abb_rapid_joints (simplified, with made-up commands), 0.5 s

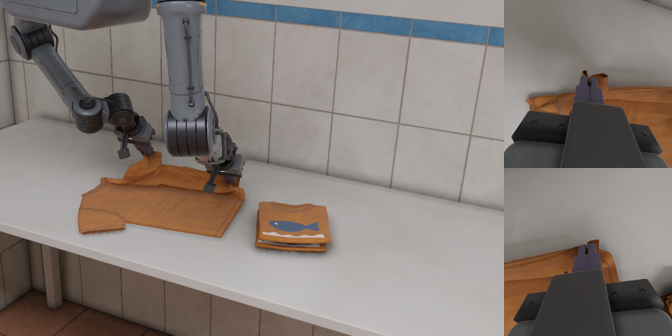R joints -8 11 -32 83 5 -26 9, 444 -70 854, 66 27 -70, 38 -92 0, 3. L joints 27 33 -108 100 69 -70 55, 345 163 906, 63 18 -76, 29 -96 1, 4. Torso joints 643. Base. Camera -864 -1082 1552, 75 54 -37, 60 -80 4
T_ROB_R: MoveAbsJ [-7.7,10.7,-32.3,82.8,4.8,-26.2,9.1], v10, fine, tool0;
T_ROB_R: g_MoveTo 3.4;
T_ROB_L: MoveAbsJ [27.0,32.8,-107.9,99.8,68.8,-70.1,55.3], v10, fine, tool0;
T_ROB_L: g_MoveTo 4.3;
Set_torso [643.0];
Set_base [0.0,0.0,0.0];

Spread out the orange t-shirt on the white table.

T_ROB_R: MoveAbsJ [-9.9,11.8,-32.5,83.0,6.1,-19.3,9.0], v30, fine, tool0;
T_ROB_R: g_MoveTo 0.0;
T_ROB_L: MoveAbsJ [5.7,25.0,-86.7,94.7,82.9,-52.6,29.7], v200, fine, tool0;
T_ROB_L: g_MoveTo 3.8;
Set_torso [644.2];
Set_base [0.0,0.1,0.0];
